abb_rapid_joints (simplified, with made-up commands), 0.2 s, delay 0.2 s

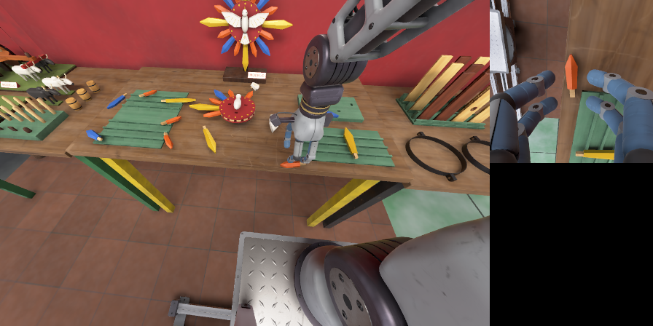R joints -14 3 139 -1 37 7, 622 78 918, 2 0 -100, 99 14 2, 37, tips 19 -26 147, 18 27 146, -18 26 146, -18 -26 146. Torso joints 339. Base. Camera 306 197 1299, 56 6 -83, 10 -100 0
MoveAbsJ [-14.1,2.7,139.4,-0.7,36.9,6.6], v10, fine, tool0;
g_MoveTo 36.7;
Set_thumb [18.6,-26.1,146.7];
Set_index [18.4,26.6,146.3];
Set_middle [-18.4,26.4,146.4];
Set_ring [-18.4,-26.2,146.4];
Set_torso [338.9];
Set_base [0.0,0.0,0.0];

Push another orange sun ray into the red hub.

MoveAbsJ [-11.9,10.6,141.5,1.3,28.2,2.3], v200, fine, tool0;
g_MoveTo 34.5;
Set_thumb [18.6,-25.0,146.7];
Set_index [18.4,25.6,146.3];
Set_middle [-18.4,25.4,146.4];
Set_ring [-18.4,-25.2,146.4];
Set_base [0.0,0.2,0.0];
